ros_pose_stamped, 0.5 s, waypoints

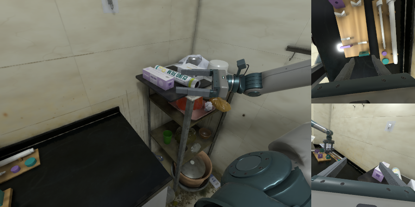R 444 -481 1130, 84 54 -7, 54 -83 11, 128. L 657 234 918, 0 0 -100, 99 -10 0, 68. Base. Head -41 35. Camera 120 -59 1385, 62 -53 -58, -65 -76 0
right_pose: {position: {x: 0.4439, y: -0.4809, z: 1.1302}, orientation: {x: -0.689, y: -0.245, z: -0.664, w: 0.154}}
right_gripper: {position: 0.1280}
left_pose: {position: {x: 0.6572, y: 0.2341, z: 0.9179}, orientation: {x: 0.743, y: 0.670, z: 0.000, w: 0.000}}
left_gripper: {position: 0.0678}
base: {forward: 0.0000, left: 0.0000, turn_left: 0.000}
head: {pan: -0.714, tilt: 0.616}

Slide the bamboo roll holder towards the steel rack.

right_pose: {position: {x: 0.4438, y: -0.4809, z: 1.1302}, orientation: {x: -0.689, y: -0.246, z: -0.664, w: 0.154}}
left_pose: {position: {x: 0.6612, y: 0.2341, z: 0.8707}, orientation: {x: 0.738, y: 0.674, z: 0.000, w: 0.003}}
base: {forward: 0.0002, left: 0.0000, turn_left: 0.000}
